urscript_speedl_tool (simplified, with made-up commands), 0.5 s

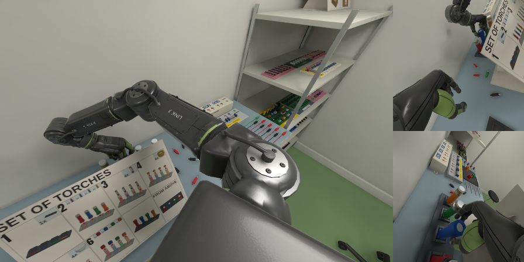R -312 498 362, 1 100 0, 95 -1 32, 42, tips 14 18 124, 24 77 125, 6 73 124, -10 42 59, -21 39 54. L -556 391 24, 0 100 0, -2 0 -100, 13, tips 15 -27 124, 15 -66 125, 7 -44 74, -10 -40 66, -21 -39 60. Base. Head -59 44. Camera 622, 0 70 72, 100 0 0

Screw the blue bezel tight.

right: speedl(in_tool([0.001, 0.001, -0.002, -0.01, 0.01, -0.78]), a=5)
right: rq_move(142)
right: set_thumb([0.001, 0.001, 0.002])
right: set_index([0.000, 0.000, 0.000])
right: set_middle([0.000, 0.002, 0.001])
right: set_ring([0.000, -0.001, 0.006])
right: set_little([0.000, 0.000, 0.005])
left: speedl(in_tool([0.000, 0.000, 0.000, 0.00, 0.00, 0.00]), a=5)
left: rq_move(222)
left: set_thumb([0.000, 0.000, 0.000])
left: set_index([0.000, 0.000, 0.000])
left: set_middle([0.000, 0.000, 0.000])
left: set_ring([0.000, 0.000, 0.000])
left: set_little([0.000, 0.000, 0.000])
set_base([0.000, 0.000, 0.000])
set_head([0.00, 0.00])
